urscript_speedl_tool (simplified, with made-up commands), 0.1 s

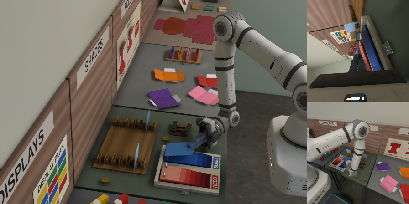R 193 1003 1381, -70 17 -69, 20 98 3, 2. Base. Camera 1067, 3 51 86, 100 -5 0

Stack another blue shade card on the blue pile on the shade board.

speedl(in_tool([0.004, 0.016, 0.001, 0.00, 0.00, 0.00]), a=5)
rq_move(255)
set_base([0.000, 0.000, 0.00])
